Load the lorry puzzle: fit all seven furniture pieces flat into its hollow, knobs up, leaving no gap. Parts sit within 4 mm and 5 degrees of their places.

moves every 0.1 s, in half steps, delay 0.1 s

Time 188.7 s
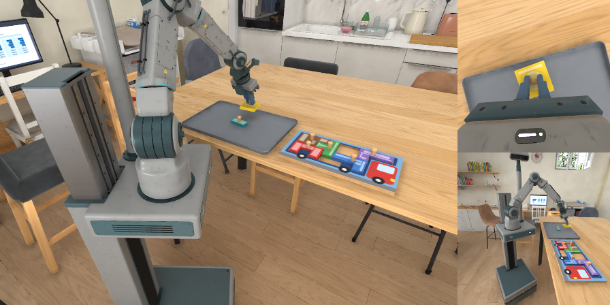C534 R524622527531590531571500429015e455515462

hold
R505496496
R512490488
R530482468501502502500
R550478449
R570478430500502500500e542478465
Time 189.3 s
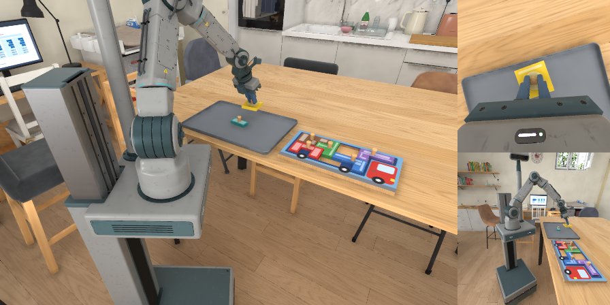C534 R529620523531590531570501429015e459512458

R581478419500502500500e547480461
R585482413500504500500
R589486411
R589492411500504500500
R589496411
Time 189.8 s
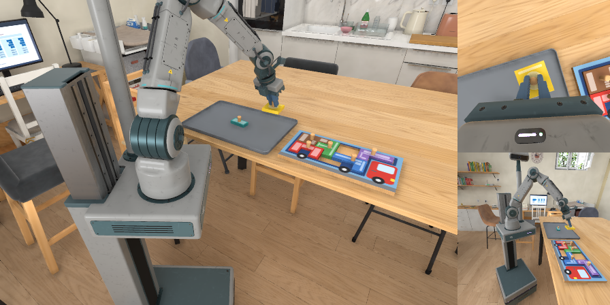C534 R551615501531590530568501427015e474508447

R589500411500502500500
R589500411500502500500
R587500412499504498500
R587500412e555512475
R589502411502504499500e558516478
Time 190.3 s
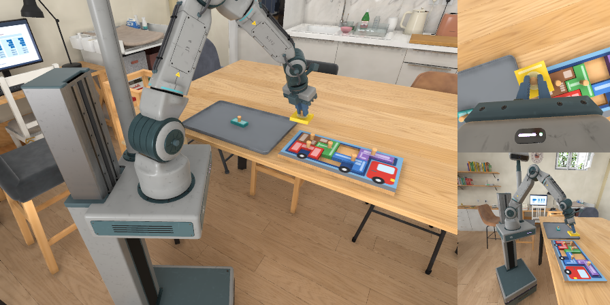C534 R575615478532590529566500425015e490509439

R588506409
R589514411500502500500
R585520413500502500500
R575524425500504500500
R559526439
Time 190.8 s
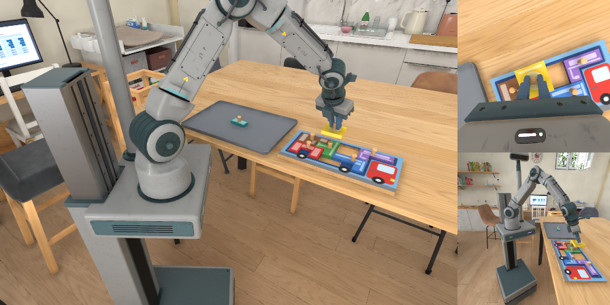C534 R598619455532590529565501424015e508517432

R537528463
R518528482
R508524492
R501520497
R500516500
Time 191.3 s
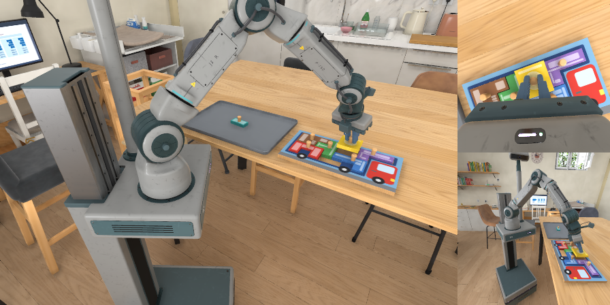C534 R605626448533590528564501423015e514521430

R500512500
hold
hold
hold
hold
hold
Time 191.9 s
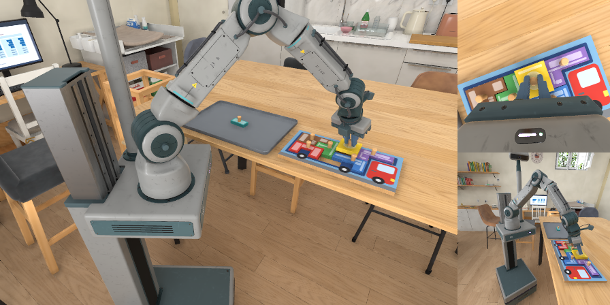C534 R605628448533590528564501423015e515522430

R498502501499500498500
R498506501
R498508501
R497510499
R499510498
R500510500e504506505
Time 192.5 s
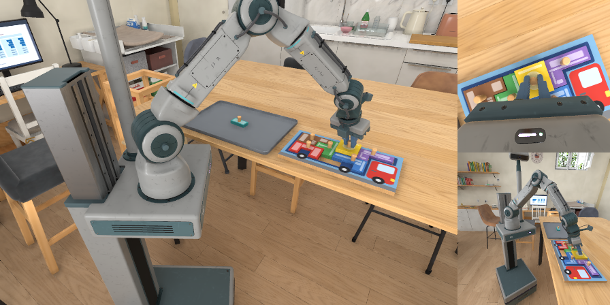C534 R605630448533590528564500423015e516523430

R500510500e504508505
R498510501e503506503
R499510498
R500508500
hold
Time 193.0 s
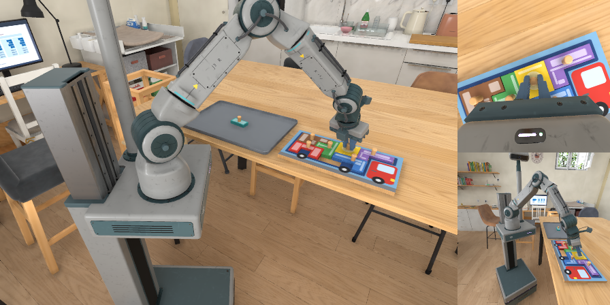C534 R605632448533590528564500423015e517524431

hold
R500500500500500500518
hold
hold
hold
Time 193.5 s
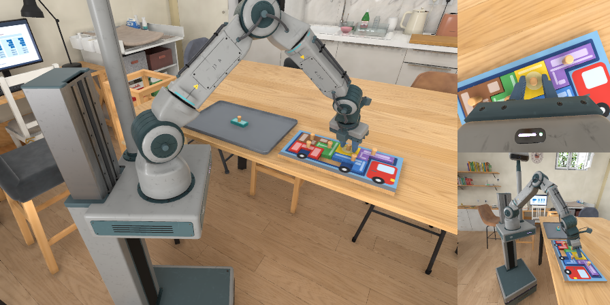C534 R605633448533590528564500423033e517524431

hold
R500492500
R498484501
R494472502
R487464505
R469456519
R447454533500500500512
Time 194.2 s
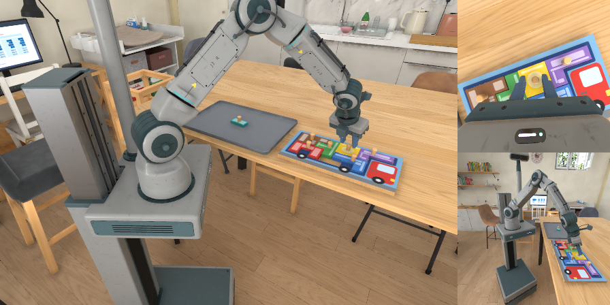C534 R603626449533590528564500423033e511519431

R421454550
R405458559498500501500
R397468565e414458523
R393480566499500503500
R394492568499500503500
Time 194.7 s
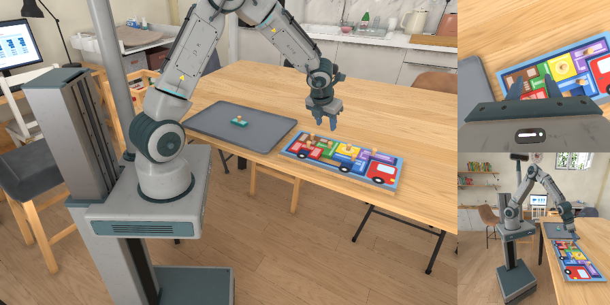C534 R580616463533590527564500423045e490507435

R395498565
R395500565
R395502565499500503500
R393504566
R393506566e428496525
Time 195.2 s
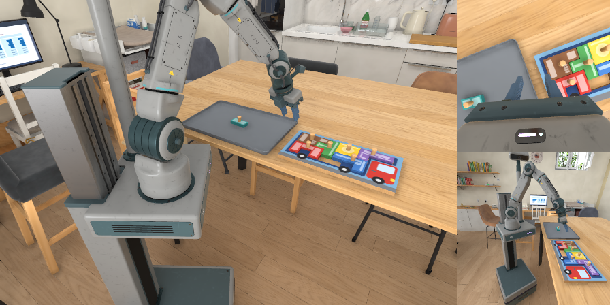C534 R552615481532591527564500423045e472502437

R396508567498500501500
R394514568
R396518567499500503500
R398520562
R410520555
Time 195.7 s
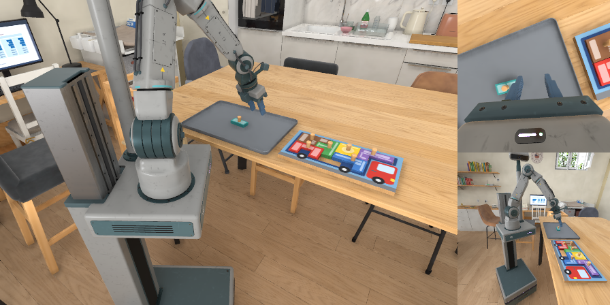C534 R524619498531591526564500423045e453504445

R428520545
R456518529
R476514514
R492510506499498503500
R498506501
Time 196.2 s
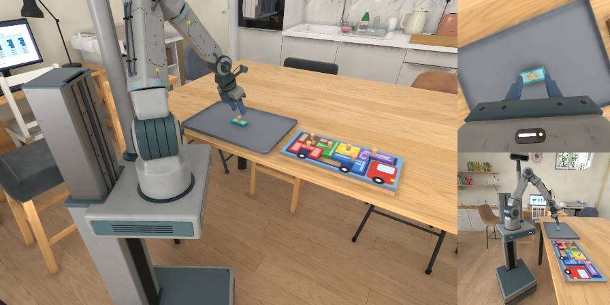C534 R510623507531591526564500423045e446507450

R502504499500500500500
hold
hold
hold
R501506502
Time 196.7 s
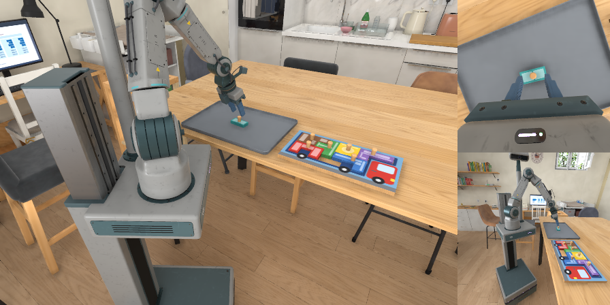C534 R510624507531592526564500423045e446507450

R502512504
R506522504
R507528506500500500495
R507528506
R504526505500500500489
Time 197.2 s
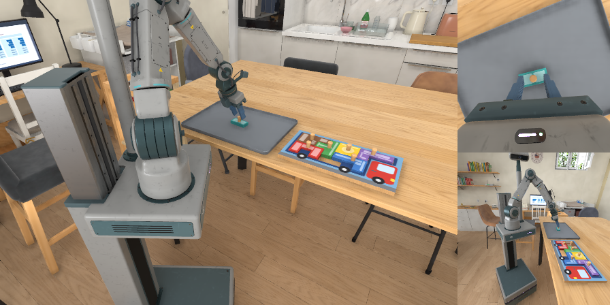C534 R511630508531592526564500423040e450509454

R503520501
R500512500
R500504500
hold
hold
R500500500500500500478
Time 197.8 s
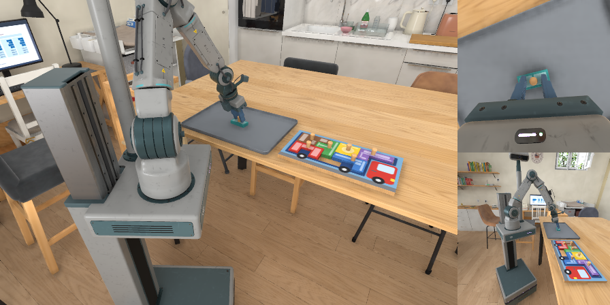C534 R511633509531592525564500423030e452510456

hold
hold
hold
R499498498
R499490498
R499480498
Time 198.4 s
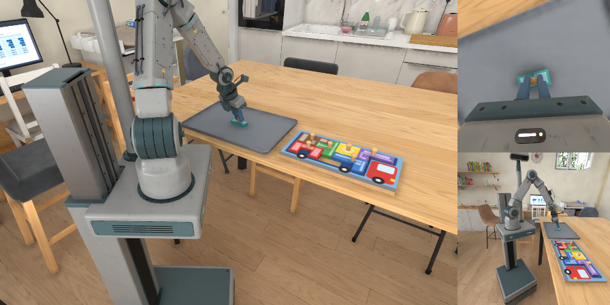C534 R511633508531592525564500423015e452510455

R500466500
R502454499e469488483
R500458500
R498468501
R500482500
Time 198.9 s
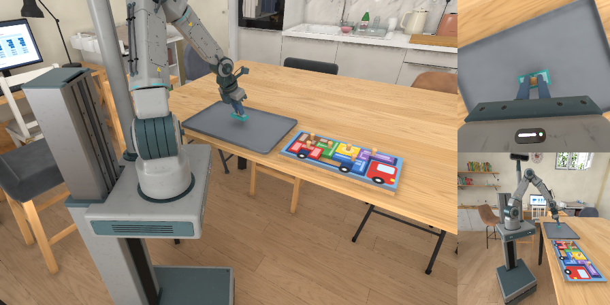C534 R511623508531592526564500423015e446507451

hold
hold
hold
R507496495
R514492486
R532484467
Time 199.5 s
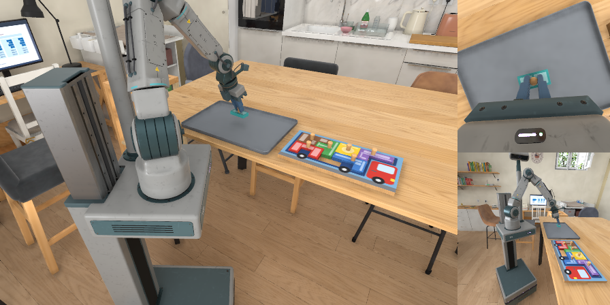C534 R512621508531592526564500423015e446506450

R550480449500498500500
R571476427501496502500
R583478413
R592482408500496500500
R591488406
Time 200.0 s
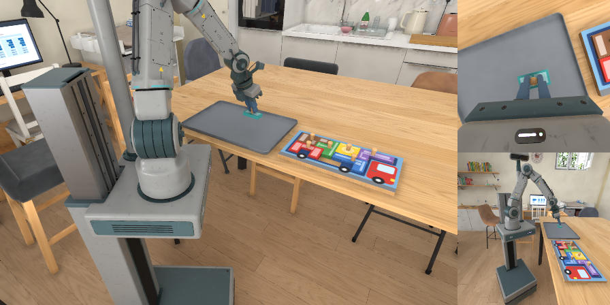C534 R529616491530592526565501424015e462500437

R591492406498496501500e556496464
R591496406
R592498408500496500500
R592500408
R593504405499496498500
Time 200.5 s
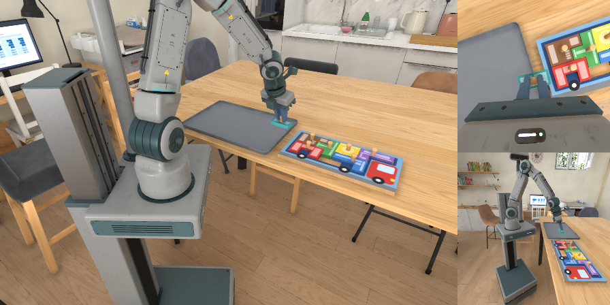C534 R553615466528592527568501427015e478500429

R591508406
R592514408500496500500e572524490
R588520409e577530492
R577526420500498500500e572532490
R562528435500498500500
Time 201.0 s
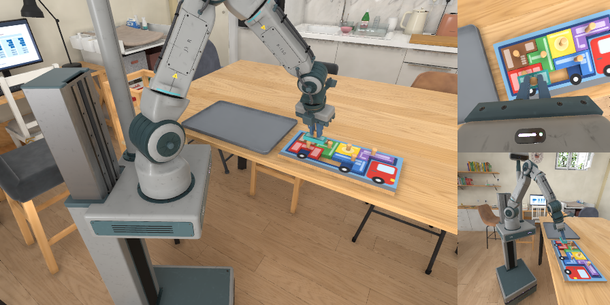C534 R577618442527592528570501429015e497507426

R538528460
R520526481
R506524493499500498500
R501522497
R499518498
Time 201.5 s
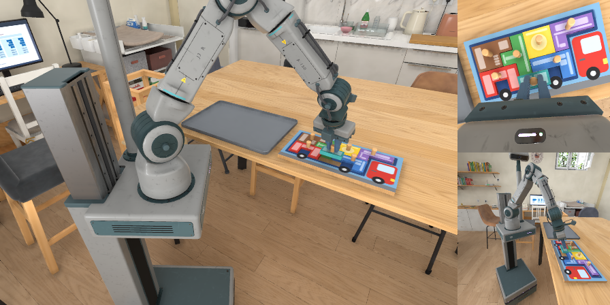C534 R585626435527592528571500430015e505512424

R500510500
hold
hold
R500500500
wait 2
R498504501500498500500
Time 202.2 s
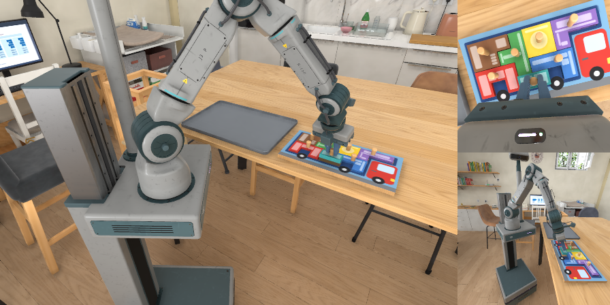C534 R585628435527592528571500430015e506512424

R498506501500496500500
R498510501
R498510501
R500510500
R500510500
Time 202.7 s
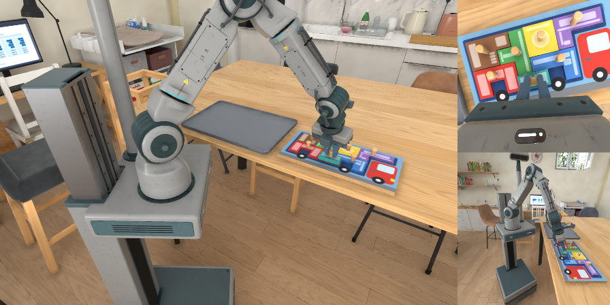C534 R585630435527592528572500431015e507513424

R499510498
R499510498
R500508500
R500506500
R500504500
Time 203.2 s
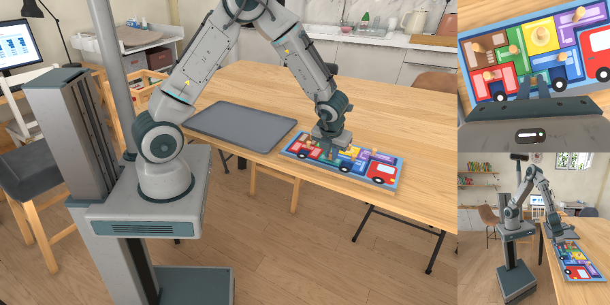C534 R585633435526592528572500431015e509514424

hold
R500502500501500502500
hold
hold
R500502500500500500518
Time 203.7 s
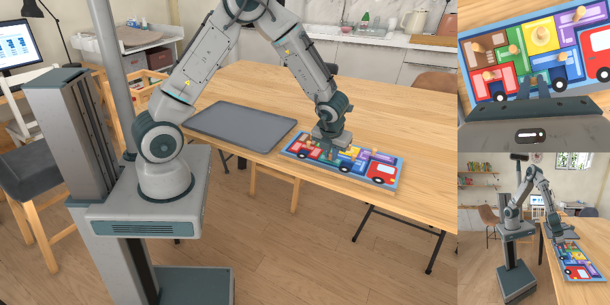C534 R585633435526592528572501431015e509514424

hold
hold
hold
R500496500
R500482500
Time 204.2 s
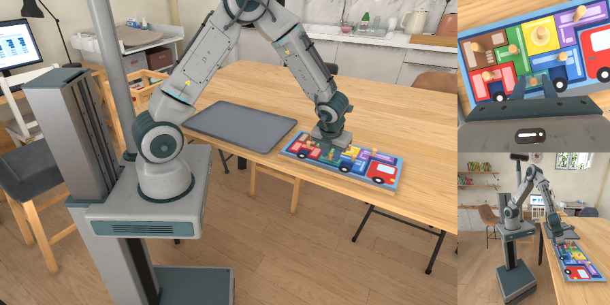C534 R585633435526592528572501431033e509514424

R498464501
R495438498500502500500
R490418496500506500500e445464503
R476400490500516500500e423454502
R462394488500524500527
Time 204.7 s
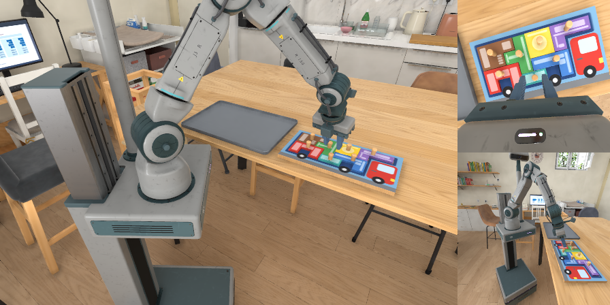C534 R582615434528592527569501427033e496506424

R454398484500530500500
R456408484498528501500
R469430489498520501500
R484454494500512500500
R495478498
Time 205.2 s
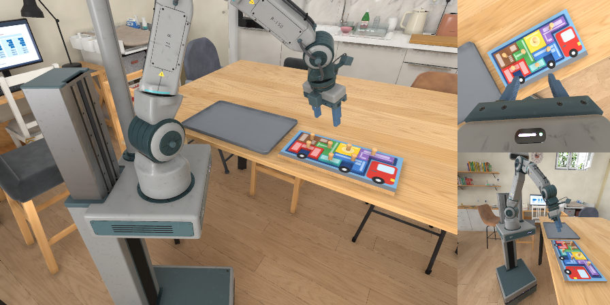C534 R573594431533592521552500415060e476497417

hold
hold
hold
hold
hold
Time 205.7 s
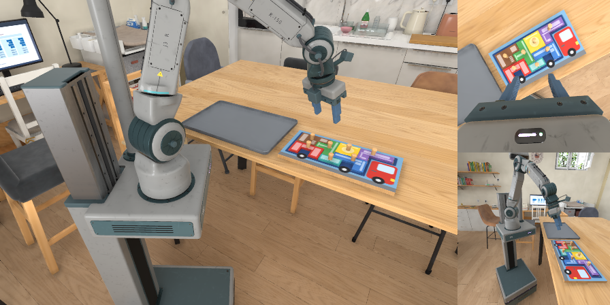C534 R573593431533592520552500415060e476497417

hold
hold
hold
hold
hold
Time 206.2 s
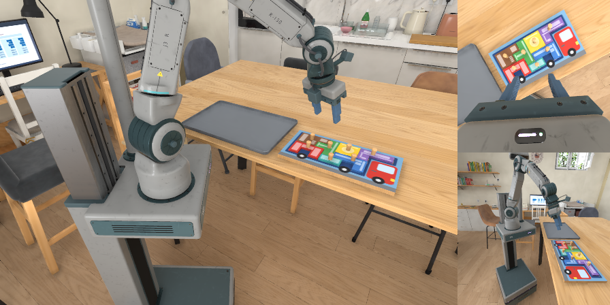C534 R573593431533592520552500415060e476497417

done
